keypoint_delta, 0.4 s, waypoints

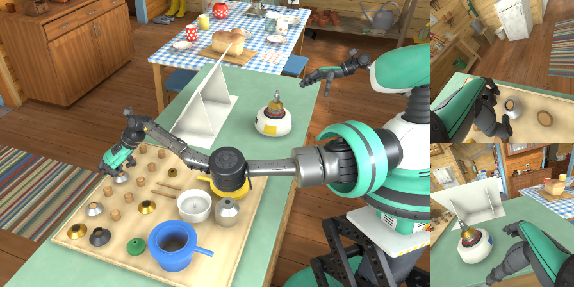R 412 719 1254, -57 65 -50, -68 -4 73, 96, tips 15 -12 123, 21 106 124, 4 106 125, -13 107 122, -28 104 102. L -330 804 846, 1 99 13, 91 -7 42, 30, tips 16 -16 107, 16 -78 108, 6 -43 75, -10 -41 65, -22 -39 59. Base. Camera 858, 0 63 78, 100 0 0

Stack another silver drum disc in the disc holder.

R500500500t500500500 L500500500505500503495501498t499504504i499496505m500500499r500500499l500500500 B500500500
